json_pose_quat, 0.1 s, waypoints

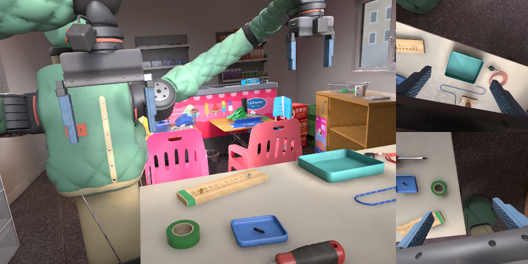R 636 85 218, 0 0 -100, 0 -100 0, 110. L 447 627 291, 0 0 -100, 0 100 0, 110. Camera 1071 93 301, -93 28 -23, 31 95 -8
{"right": {"position": [0.636, 0.085, 0.218], "rotation": [0.001, 1.000, 0.000, -0.001], "gripper": 0.110}, "left": {"position": [0.447, 0.627, 0.291], "rotation": [0.001, 0.000, -1.000, 0.001], "gripper": 0.110}}

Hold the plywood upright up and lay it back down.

{"right": {"gripper": 0.070}, "left": {"gripper": 0.084}}
